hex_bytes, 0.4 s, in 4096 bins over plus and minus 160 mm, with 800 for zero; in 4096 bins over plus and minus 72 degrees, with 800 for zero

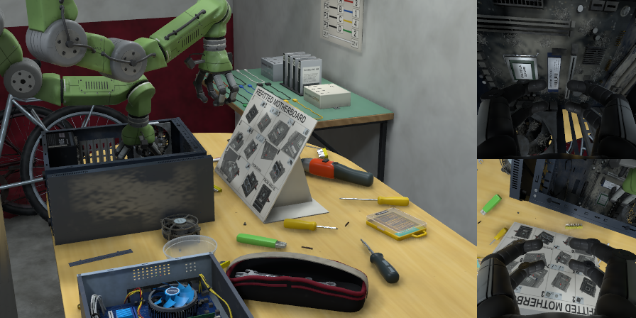R -69 476 1771, 0 100 -1, -59 0 81, 36, tips 18 -26 130, 18 26 131, -18 26 131, -18 -26 131. L -310 698 1879, -9 98 17, -95 -3 -32, 27, tips 18 22 131, 18 -22 131, -18 -21 131, -18 21 131. Base. Camera 759, -1 34 94, 100 2 0

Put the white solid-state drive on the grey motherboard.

800800800800800800B6A80080080080080080080080080080080080081881D7DF7D283880BC0A8008217F88007C98028007C87FF800838801800800800
